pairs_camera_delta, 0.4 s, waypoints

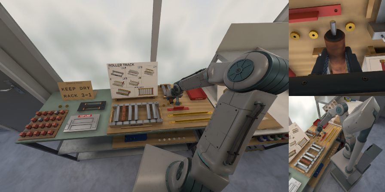R 216 21 797, -3 36 93, -100 6 -6, 31. Base. Head 18 48. Camera 733, 0 -67 -74

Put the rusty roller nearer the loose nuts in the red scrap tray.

position x=+137 y=-52 z=+47 rotation rx=+0.3 ry=+0.1 rz=+0.0 grip=-30 | base forward=+0 left=+0 turn_left=+0.0
